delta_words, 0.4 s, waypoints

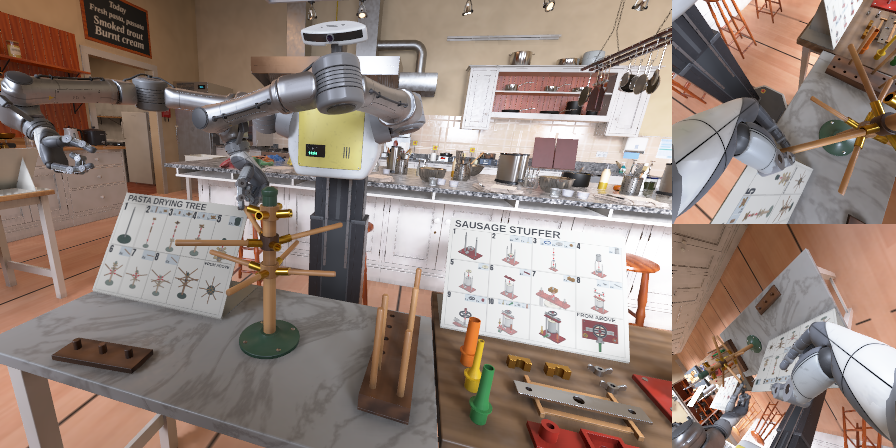R -634 92 824, 100 3 0, -3 95 -32, 13, tips 15 30 134, 17 71 136, 7 47 80, -11 43 71. L -227 194 805, -16 82 -55, -69 -49 -53, 0, tips 17 -40 134, 18 -62 135, 7 -49 68, -11 -46 60. Base. Camera 471, 2 27 96, 100 -6 0

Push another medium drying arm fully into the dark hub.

R right 0 ccw 1 open 1t500500500i500499500m500500500r500500500 L left 1 away 3 tipaway 0 open 1t502484495i502516494m500500500r500501501 B500500501
